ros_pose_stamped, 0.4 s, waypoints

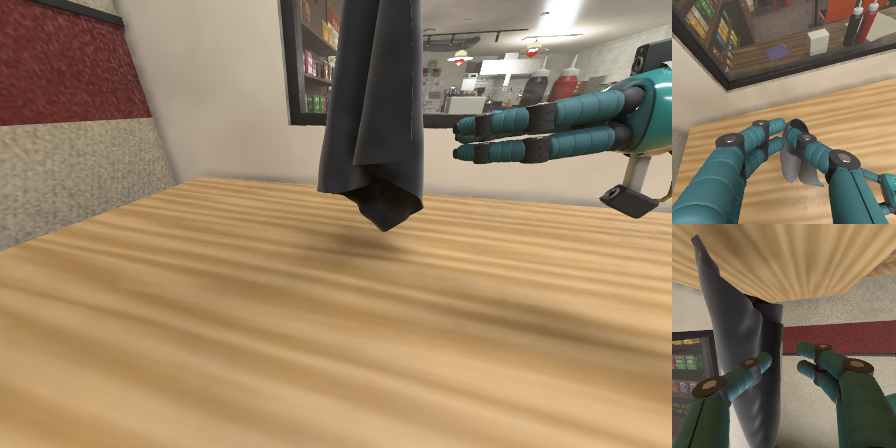R 460 -78 1040, 29 94 -21, -95 30 1, 27, tips 0 -22 146, 12 21 147, -12 22 147. L 556 37 1341, 74 -7 -67, -26 -94 -19, 0, tips 0 10 146, 12 -6 147, -12 -6 147. Base. Head 10 28. Camera 198 16 1069, 87 15 -47, 17 -98 0
right_pose: {position: {x: 0.4604, y: -0.0781, z: 1.0398}, orientation: {x: -0.457, y: 0.628, z: 0.378, w: 0.504}}
right_gripper: {position: 0.0267}
right_thumb: {thumb_x: 0.0000, thumb_y: -0.0222, thumb_z: 0.1457}
right_index: {index_x: 0.0115, index_y: 0.0214, index_z: 0.1466}
right_middle: {middle_x: -0.0115, middle_y: 0.0217, middle_z: 0.1470}
left_pose: {position: {x: 0.5565, y: 0.0372, z: 1.3413}, orientation: {x: -0.899, y: 0.162, z: -0.405, w: 0.035}}
left_gripper: {position: 0.0000}
left_thumb: {thumb_x: 0.0000, thumb_y: 0.0103, thumb_z: 0.1459}
left_index: {index_x: 0.0115, index_y: -0.0060, index_z: 0.1471}
left_middle: {middle_x: -0.0115, middle_y: -0.0065, middle_z: 0.1471}
base: {forward: 0.0000, left: 0.0000, turn_left: 0.000}
head: {pan: 0.176, tilt: 0.491}

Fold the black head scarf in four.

right_pose: {position: {x: 0.4678, y: -0.0520, z: 1.0358}, orientation: {x: -0.443, y: 0.639, z: 0.366, w: 0.512}}
right_gripper: {position: 0.0262}
right_thumb: {thumb_x: 0.0000, thumb_y: -0.0215, thumb_z: 0.1458}
right_index: {index_x: 0.0115, index_y: 0.0208, index_z: 0.1468}
right_middle: {middle_x: -0.0115, middle_y: 0.0216, middle_z: 0.1470}
left_pose: {position: {x: 0.5556, y: 0.0372, z: 1.3416}, orientation: {x: -0.899, y: 0.162, z: -0.405, w: 0.035}}
left_thumb: {thumb_x: 0.0000, thumb_y: -0.0065, thumb_z: 0.1379}
left_index: {index_x: 0.0115, index_y: 0.0066, index_z: 0.1412}
left_middle: {middle_x: -0.0115, middle_y: 0.0070, middle_z: 0.1412}
base: {forward: 0.0000, left: -0.0001, turn_left: -0.001}
head: {pan: 0.175, tilt: 0.493}
